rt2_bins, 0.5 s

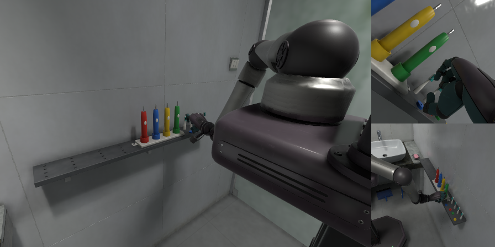R 594 -251 55, 71 -34 -61, 66 4 75, 16, tips 17 25 107, 17 69 107, 6 43 74, -10 40 66, -21 39 60. Base. Camera -24 394 415, 66 -66 -37, -69 -72 6

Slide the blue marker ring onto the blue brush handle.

0 131 122 121 178 154 86 212 128 128 128 128 128 128 128 128 128 128 128 128 128 128 128 128 128 128
